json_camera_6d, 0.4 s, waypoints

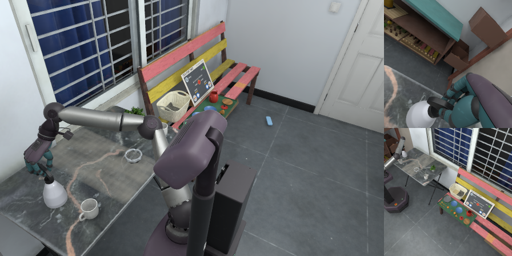R -565 167 1012, -6 78 62, -55 49 -67, 8, tips 16 32 124, 22 54 126, 4 55 124, -12 54 121, -27 52 109. Base. Camera 1771, 7 -78 -62
{"arm": {"position": [-0.565, 0.167, 1.012], "rotation": [0.830, 0.385, -0.404, -0.555, 0.487, -0.675], "gripper": 0.008, "thumb": [0.016, 0.032, 0.124], "index": [0.022, 0.054, 0.126], "middle": [0.004, 0.055, 0.124], "ring": [-0.012, 0.054, 0.121], "little": [-0.027, 0.052, 0.109]}, "base": [0.000, 0.000, 0.000]}

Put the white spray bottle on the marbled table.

{"arm": {"position": [-0.568, 0.208, 1.044], "rotation": [0.826, 0.391, -0.407, -0.560, 0.480, -0.675], "gripper": 0.000, "thumb": [0.019, 0.059, 0.113], "index": [0.019, 0.035, 0.117], "middle": [0.005, 0.050, 0.121], "ring": [-0.012, 0.050, 0.120], "little": [-0.027, 0.053, 0.109]}, "base": [0.000, 0.000, 0.000]}
